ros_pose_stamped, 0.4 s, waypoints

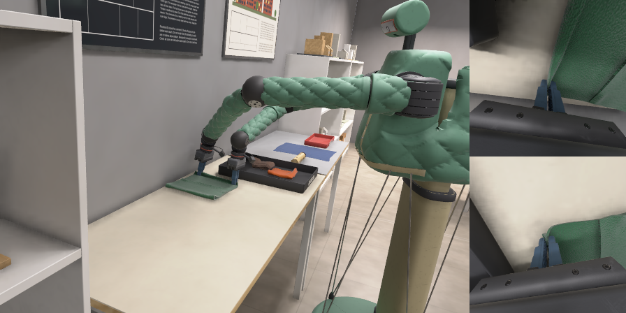R 693 -150 17, 3 7 -100, 32 94 8, 6. L 880 -222 18, 19 2 -98, 32 95 8, 5. Base. Camera 558 1483 618, 8 -96 -28, -99 -11 8
right_pose: {position: {x: 0.6932, y: -0.1499, z: 0.0169}, orientation: {x: 0.163, y: 0.986, z: 0.038, w: 0.008}}
right_gripper: {position: 0.0063}
left_pose: {position: {x: 0.8796, y: -0.2224, z: 0.0183}, orientation: {x: 0.163, y: 0.982, z: 0.024, w: 0.093}}
left_gripper: {position: 0.0050}
base: {forward: 0.0000, left: 0.0000, turn_left: 0.000}

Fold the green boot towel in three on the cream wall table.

right_pose: {position: {x: 0.7007, y: -0.1306, z: 0.0488}, orientation: {x: 0.163, y: 0.986, z: 0.018, w: 0.011}}
right_gripper: {position: 0.0058}
left_pose: {position: {x: 0.8881, y: -0.2035, z: 0.0499}, orientation: {x: 0.162, y: 0.983, z: 0.005, w: 0.088}}
left_gripper: {position: 0.0049}
base: {forward: 0.0000, left: 0.0001, turn_left: 0.000}
